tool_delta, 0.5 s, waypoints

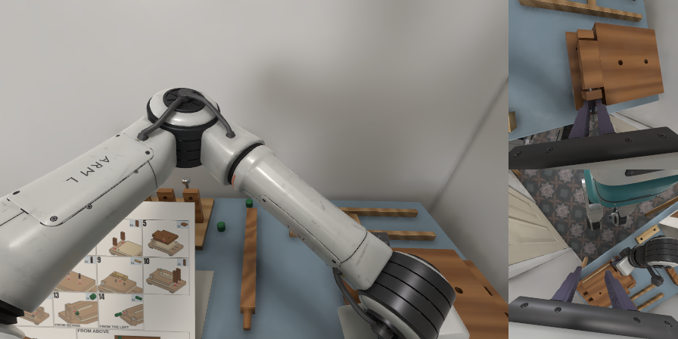R 295 201 51, 0 100 0, -69 0 72, 56. L 227 457 156, 34 93 17, 94 -34 -3, 15. Base. Camera 530, 0 56 83, 100 0 0

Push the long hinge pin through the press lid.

R500500500 L499500469500498500502 B500500500
